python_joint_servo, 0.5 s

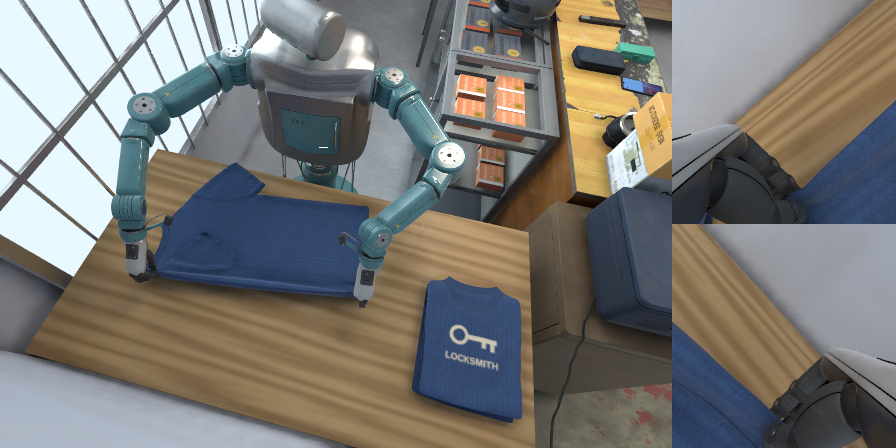R joints 99 43 -103 58 87 -41 16, 705 -362 57, 0 0 -100, 100 7 0, 1, tips 14 35 125, 22 51 126, 3 51 128. L joints 98 41 -99 83 57 -55 59, 663 247 57, 0 0 -100, -100 -7 0, 0, tips 15 -35 125, 22 -50 126, 6 -50 125. Torso joints 228. Base. Camera 991 195 1045, -49 -5 -87, -17 98 4
right.servo_j([1.733, 0.746, -1.797, 1.007, 1.516, -0.711, 0.277])
right.gripper.move(0.001)
right.move_thumb(0.014, 0.035, 0.125)
right.move_index(0.022, 0.051, 0.126)
right.move_middle(0.003, 0.051, 0.128)
left.servo_j([1.712, 0.718, -1.727, 1.448, 0.999, -0.967, 1.030])
left.gripper.move(0.000)
left.move_thumb(0.015, -0.035, 0.125)
left.move_index(0.022, -0.050, 0.126)
left.move_middle(0.006, -0.050, 0.125)
torso.move(0.228)
base.move(0.000, 0.000, 0.000)

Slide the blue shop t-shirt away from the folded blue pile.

right.servo_j([1.643, 0.652, -1.751, 0.827, 1.573, -0.669, 0.162])
right.gripper.move(0.000)
right.move_thumb(0.020, 0.077, 0.103)
right.move_index(0.018, 0.024, 0.111)
right.move_middle(0.006, 0.034, 0.117)
left.servo_j([1.646, 0.660, -1.726, 1.325, 0.980, -0.894, 1.003])
left.move_thumb(0.020, -0.076, 0.103)
left.move_index(0.017, -0.022, 0.109)
left.move_middle(0.005, -0.037, 0.118)
